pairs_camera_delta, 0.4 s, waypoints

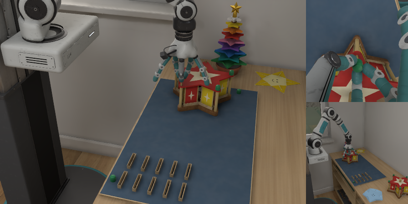R 104 -91 1328, 0 84 54, 15 -54 83, 13, tips 0 -13 147, 91 -29 144, 10 13 146, -9 12 146, -90 -30 145. Base. Camera 1561, 0 -84 -54

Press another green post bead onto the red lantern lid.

position x=+0 y=+13 z=+8 rotation rx=-0.1 ry=+0.1 rz=-0.1 grip=-13 thumb thumb_x=+0 thumb_y=+9 thumb_z=-5 index index_x=+0 index_y=+0 index_z=+0 middle middle_x=-5 middle_y=-6 middle_z=-4 ring ring_x=+5 ring_y=-7 ring_z=-4 little little_x=+0 little_y=+0 little_z=+0 | base forward=+0 left=+0 turn_left=+0.0
